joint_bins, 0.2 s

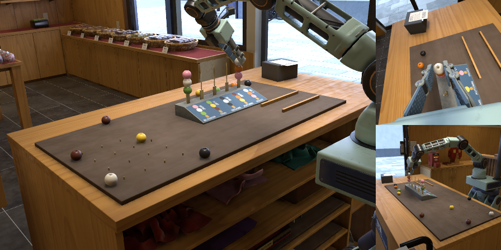R joints -14 53 -30 56 -20 70 90, 682 -188 167, 3 -68 -73, -100 -4 -1, 26. Torso joints 300. Base. Camera -357 881 468, 73 -58 -35, -63 -77 -5

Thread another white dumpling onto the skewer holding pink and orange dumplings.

128 128 128 129 128 128 128 74 128 128 128 128
